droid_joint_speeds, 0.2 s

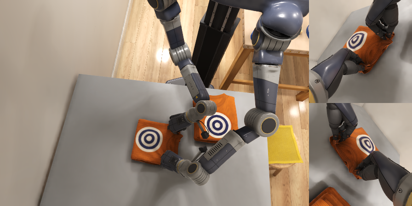R joints -73 27 27 67 -49 -94 95, 399 54 801, 1 0 -100, 67 -74 0, 0, tips 14 39 125, 22 50 126, 1 53 125, -13 47 122, -28 49 109. L joints 24 55 -76 44 95 -68 -89, 537 96 805, 0 -1 -100, 11 99 -1, 0, tips 16 -43 125, 22 -59 126, 3 -56 126, -12 -49 122, -28 -50 109. Torso joints 639. Base. Camera 710 122 1890, -33 -20 -92, -49 87 -1

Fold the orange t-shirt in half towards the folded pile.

[0.00, 0.01, 0.00, -0.02, 0.00, 0.01, 0.01, 1.00, 0.000, 0.000, 0.000, 0.000, 0.000, 0.000, 0.000, 0.000, 0.000, 0.000, 0.000, 0.000, 0.000, 0.000, 0.000, 0.00, 0.00, 0.00, 0.00, 0.00, 0.00, 0.00, 1.00, 0.000, 0.000, 0.000, 0.000, 0.000, 0.000, 0.000, 0.000, 0.000, 0.000, 0.000, 0.000, 0.000, 0.000, 0.000, 0.000, 0.000, 0.000, 0.00]
